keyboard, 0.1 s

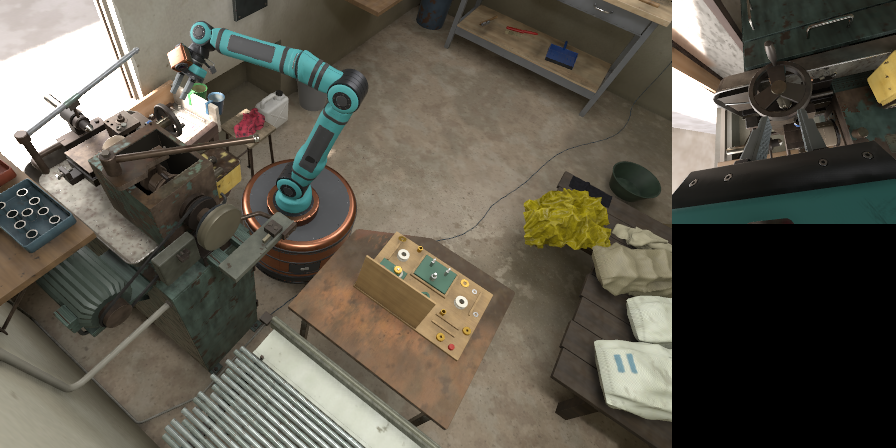R -453 1011 1224, -42 70 -57, 81 0 -59, 38. Base. Camera 2077, 10 82 56, 99 -13 0

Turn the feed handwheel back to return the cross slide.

> f22 w2 k1
